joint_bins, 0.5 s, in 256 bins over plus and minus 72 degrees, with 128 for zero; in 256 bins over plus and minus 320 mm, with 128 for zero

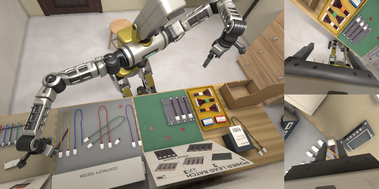R joints 93 104 -93 65 89 -88 16, 211 -717 42, 2 -1 -100, -82 -57 -1, 31. L joints -26 136 57 100 -47 99 -134, 367 226 305, 0 0 -100, 0 -100 0, 110. Torso joints 305. Base. Camera 544 -455 914, -33 34 -88, 61 79 8

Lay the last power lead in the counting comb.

128 128 126 128 129 130 128 73 128 128 128 128 128 128 128 255 128 128 128 128
